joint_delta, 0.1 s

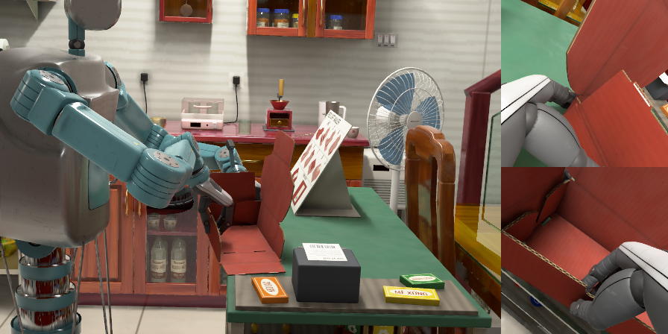R joints 70 22 -86 117 35 -85 87, 414 5 33, -16 11 -98, 98 15 -15, 0, tips 14 40 123, 21 51 124, 2 53 124. L joints 31 48 -38 98 102 -40 34, 485 131 67, -23 -92 -31, -94 13 31, 96, tips 14 12 123, 21 -107 124, 4 -107 125. Torso joints 266. Base. Camera 565 -1669 510, -4 98 -19, 100 4 4

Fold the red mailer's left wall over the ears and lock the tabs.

R500499499498497501501500t507533482i498480488m502489494 L546498476479502444589500t502500500i500503501m500501500 B500500500
